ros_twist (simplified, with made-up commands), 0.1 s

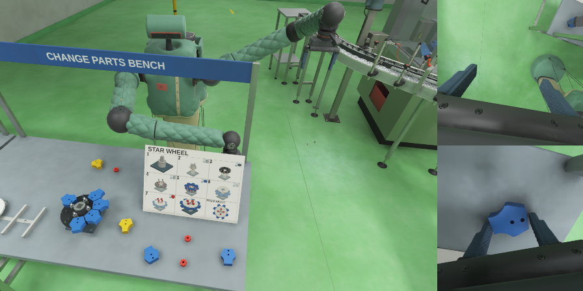R 612 384 20, 0 0 -100, -35 94 0, 64. L 418 739 514, 0 0 -100, 0 -100 0, 110. Base. Camera 1503 354 970, -75 -2 -66, -5 100 3

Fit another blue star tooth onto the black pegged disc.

right_twist: {linear: {x: 0.003, y: -0.002, z: 0.001}, angular: {x: 0.00, y: 0.00, z: 0.00}}
right_gripper: {position: 0.024}
left_twist: {linear: {x: 0.000, y: 0.000, z: 0.000}, angular: {x: 0.00, y: 0.00, z: 0.00}}
left_gripper: {position: 0.110}
cmd_vel: {linear: {x: 0.000, y: 0.000}, angular: {z: 0.00}}
